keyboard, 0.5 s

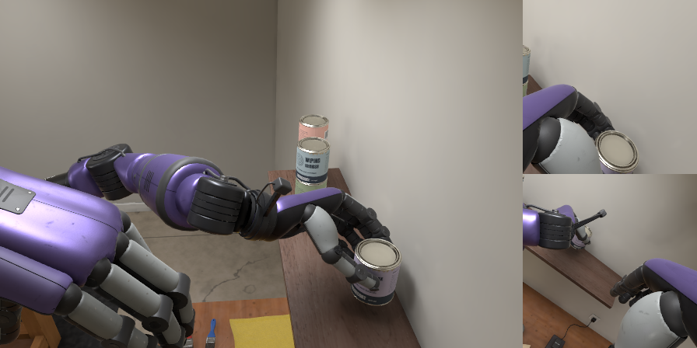R -205 402 307, 0 100 0, 100 0 7, 168, tips 26 -19 216, 37 182 218, 7 183 219, -22 184 213, -49 181 180. L 220 555 565, 73 58 -36, -44 0 -90, 77, tips 26 -30 217, 37 -132 219, 7 -133 220, -22 -125 212, -49 -129 191. Camera 684, 0 53 85, 100 0 0

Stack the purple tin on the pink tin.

L> a1 r1 w1 x15
